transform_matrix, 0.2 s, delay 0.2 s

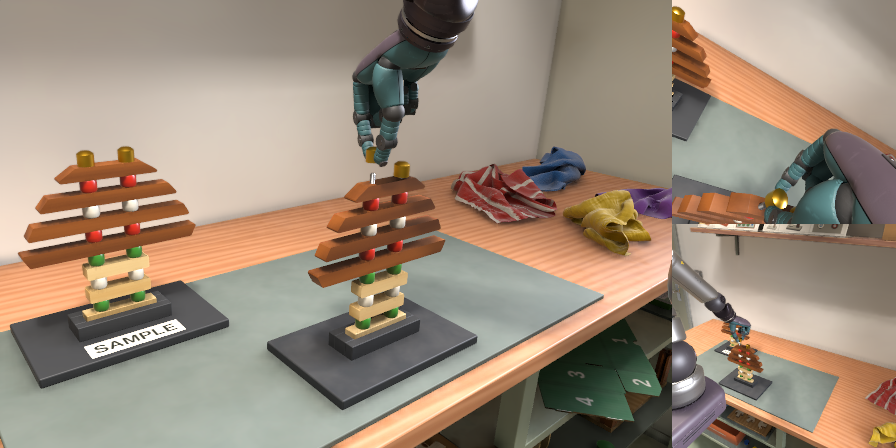R 467 105 265, 0 0 -100, 96 -26 0, 5, tips 17 34 124, 16 62 125, 6 45 62, -10 43 56, -22 42 51. Base. Camera 29 537 394, 71 -62 -33, -64 -77 4
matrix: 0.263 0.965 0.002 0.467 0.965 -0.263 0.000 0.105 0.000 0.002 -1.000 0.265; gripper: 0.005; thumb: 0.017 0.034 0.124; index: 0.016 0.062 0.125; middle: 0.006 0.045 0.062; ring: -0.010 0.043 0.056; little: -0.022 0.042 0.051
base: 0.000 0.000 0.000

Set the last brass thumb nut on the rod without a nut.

matrix: 0.263 0.965 0.004 0.466 0.965 -0.263 0.003 0.106 0.004 0.003 -1.000 0.254; gripper: 0.000; thumb: 0.017 0.044 0.121; index: 0.017 0.051 0.122; ring: -0.010 0.043 0.055
